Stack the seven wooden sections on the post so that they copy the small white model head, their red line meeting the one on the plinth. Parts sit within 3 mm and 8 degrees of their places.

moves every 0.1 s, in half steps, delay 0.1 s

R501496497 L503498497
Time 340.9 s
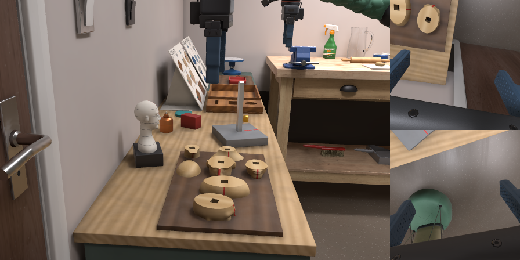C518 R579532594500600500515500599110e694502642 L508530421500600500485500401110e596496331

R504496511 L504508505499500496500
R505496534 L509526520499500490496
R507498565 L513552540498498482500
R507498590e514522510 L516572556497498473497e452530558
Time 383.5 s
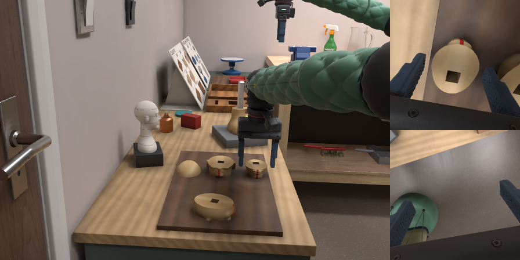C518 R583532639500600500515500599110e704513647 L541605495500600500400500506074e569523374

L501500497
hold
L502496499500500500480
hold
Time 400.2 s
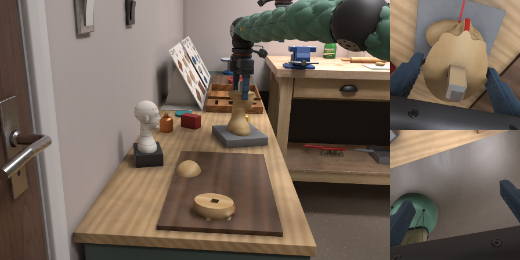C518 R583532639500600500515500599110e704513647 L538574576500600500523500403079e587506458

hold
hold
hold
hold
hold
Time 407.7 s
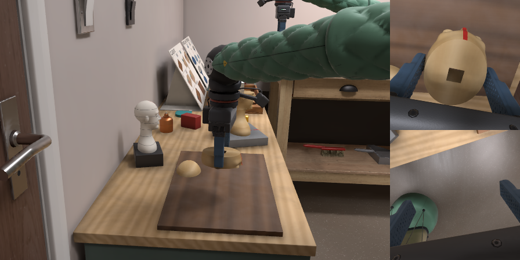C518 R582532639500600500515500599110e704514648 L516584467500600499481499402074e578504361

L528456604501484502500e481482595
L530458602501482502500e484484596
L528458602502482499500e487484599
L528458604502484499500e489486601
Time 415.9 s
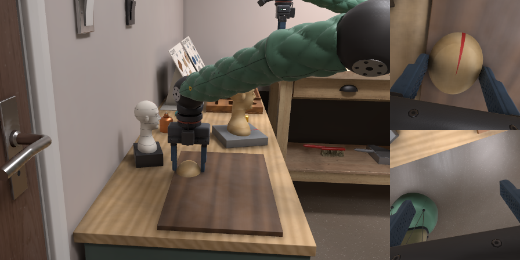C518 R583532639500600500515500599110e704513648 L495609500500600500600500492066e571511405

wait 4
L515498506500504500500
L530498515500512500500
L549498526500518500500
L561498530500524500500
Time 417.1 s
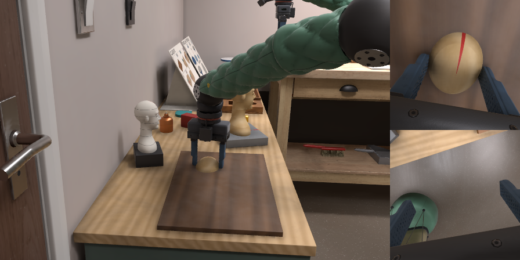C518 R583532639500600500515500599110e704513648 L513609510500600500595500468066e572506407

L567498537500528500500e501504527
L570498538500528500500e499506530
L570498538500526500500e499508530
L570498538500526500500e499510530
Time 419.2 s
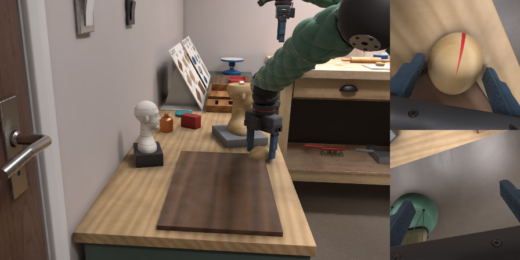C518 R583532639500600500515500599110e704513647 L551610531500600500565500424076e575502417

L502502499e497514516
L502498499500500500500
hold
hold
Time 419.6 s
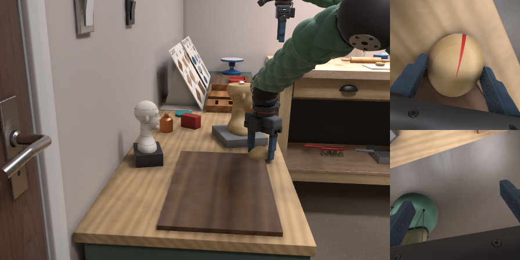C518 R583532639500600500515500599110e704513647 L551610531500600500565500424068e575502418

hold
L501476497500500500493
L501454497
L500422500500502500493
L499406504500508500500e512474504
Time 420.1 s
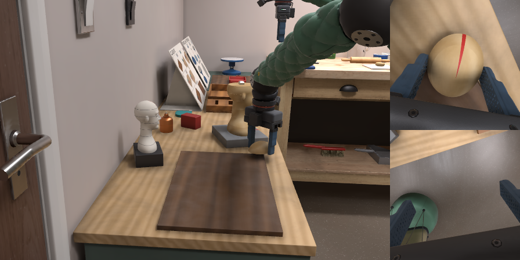C518 R583532639500600500515500599110e704513647 L550600531500600500564500423067e576499416

L494390519500518500500e513474515
L489388531500528500500e511484526
L487390538500534500500e508494535
L484388541500538500500e510496541
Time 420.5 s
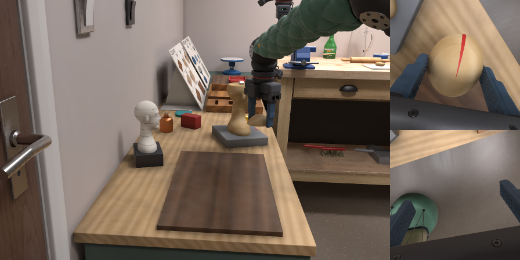C518 R583532639500600500515500599110e704513647 L548580537500600500550500413067e579492418

L484394546500538500500e509500552
L481400551500534500500e511504564
L476418567500526500500e512514587
L473444577501516502500e513528603
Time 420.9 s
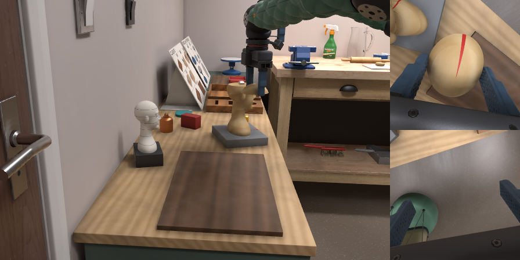C518 R583532639500600500515500599110e704513647 L544560549501600500528500404067e582490428

L477470569501508502500e511534597
L481484551e510532579
L491492522
hold
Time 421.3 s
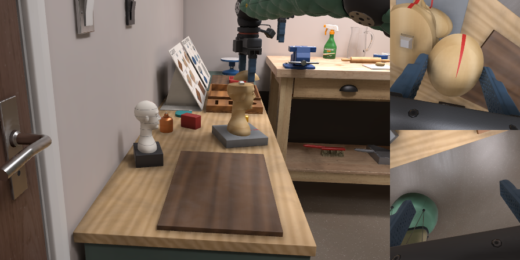C518 R582532639500600500515500599110e704513647 L540556560500600500524499403067e585493440

L501494497
hold
L501498504
L500504519
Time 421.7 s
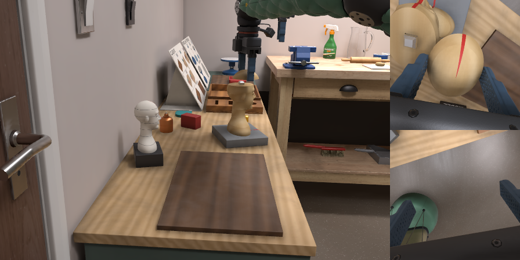C518 R583532639500600500515500599110e704513647 L540556560500600500524500403067e585493441

L498508539501500497500
L496510556
L495510561
L496508552500502500500e523546587
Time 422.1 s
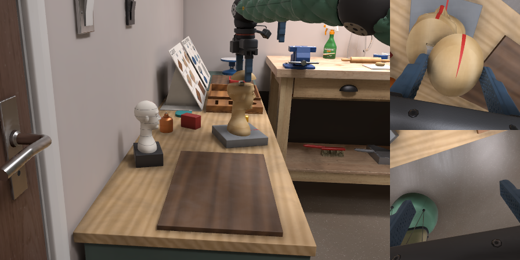C518 R583532639500600500515500599110e704513647 L539558571502600500524500403067e587500452

L497504537e520538573
L499502517
L501504504
L501508497
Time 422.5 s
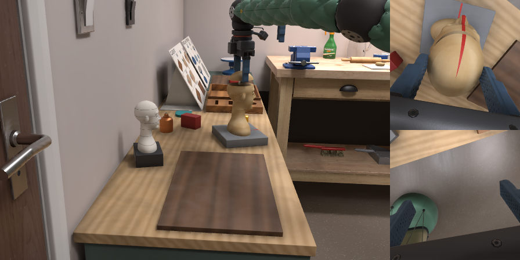C518 R583532639500600500515500599110e704513647 L538560576502600500523500403067e589502459

L501512497
L503512497
L503508497
L501504497
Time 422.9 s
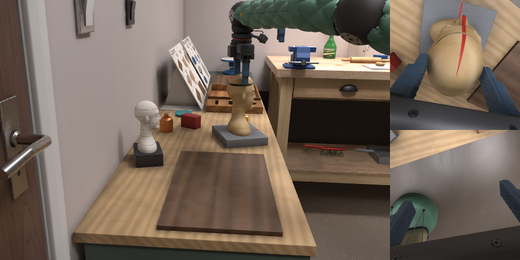C518 R583532639500600500515500599110e704513647 L538563576502600500523500403067e588503459

L502500499502500499516
L502498499
hold
hold
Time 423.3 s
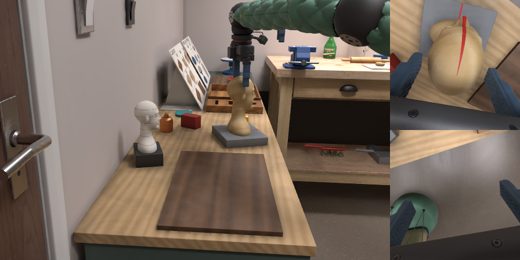C518 R583532639500600500515500599110e704513647 L538563577502600501523500403083e588504459

hold
hold
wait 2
L503496495
hold
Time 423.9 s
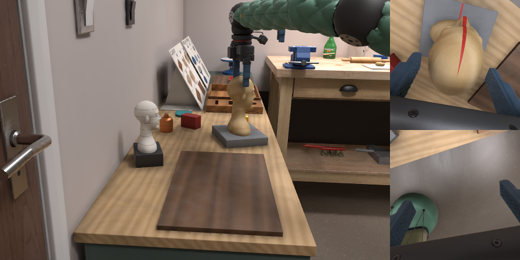C518 R583532639500600500515500599110e704513647 L538563577502600501523500403083e588504458

hold
hold
L501472497
L501446497e519498532
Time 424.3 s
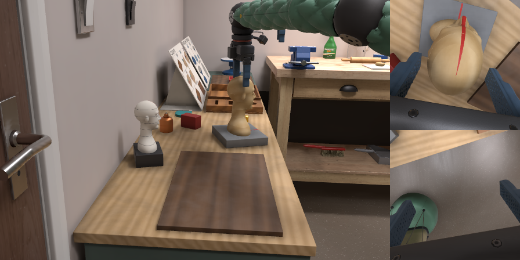C518 R583532639500600500515500599110e704513647 L538563576502600501523500403083e588503458

L505418490e522484527
L511408482e520478515
L519414456e504468480
L530432433e493462448
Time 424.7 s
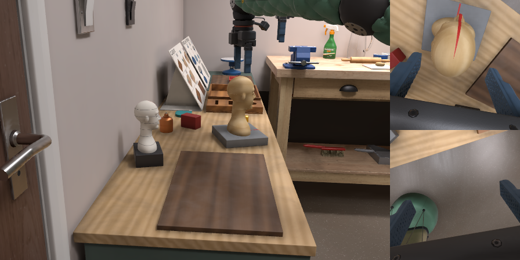C518 R583532639500600500515500599110e704513647 L539547574502600501523500403083e591494455

L535450417e488460426
L537460416
L533472428
L524480446
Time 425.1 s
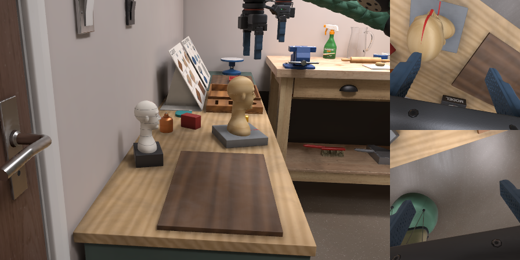C518 R583532639500600500515500599110e704513647 L546537558502600501523501403083e588484436

L513490470
L507494489
hold
hold
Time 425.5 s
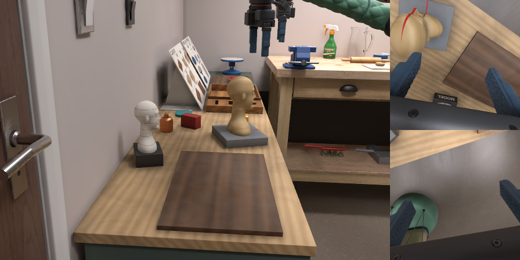C518 R583532639500600500515500599110e704513647 L548535553502600501523500403083e588482432

hold
hold
hold
L501498497
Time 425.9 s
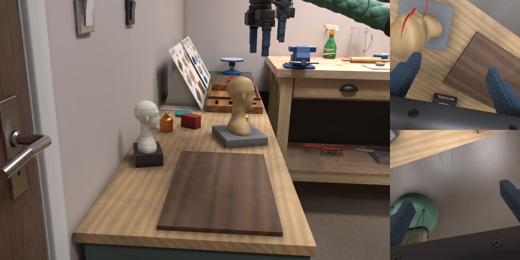C518 R583532639500600500515500599110e704513647 L548535553502600501523500403083e588482431

hold
hold
hold
hold
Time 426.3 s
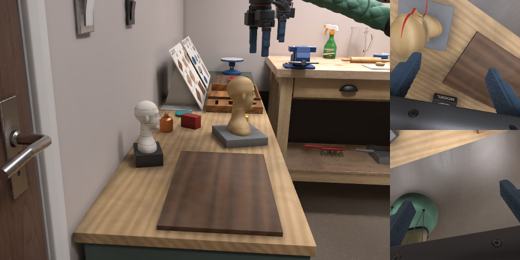C518 R583532639500600500515500599110e704513647 L548535553502600501523500403083e588482432

hold
hold
hold
hold
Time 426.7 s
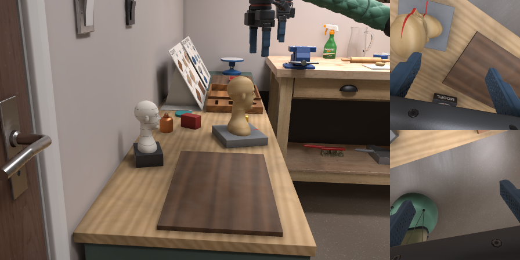C518 R583532639500600500515500599110e704513647 L548535553502600501523500403083e588482432

done
